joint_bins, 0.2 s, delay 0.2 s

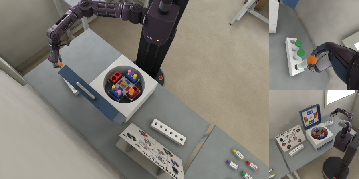R joints 92 79 -105 62 119 -47 -39, 485 -538 923, 0 0 -100, 98 18 0, 26, tips 12 18 104, 20 57 105, 5 58 106, -8 35 47, -18 35 43. Torso joints 645. Base. Camera 891 54 1932, -39 -5 -92, -35 93 10

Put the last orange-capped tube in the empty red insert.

136 141 132 153 115 120 136 37 128 128 128 128 128 128 128 128 128 128 128 128 128 128 128 128 128 128 128
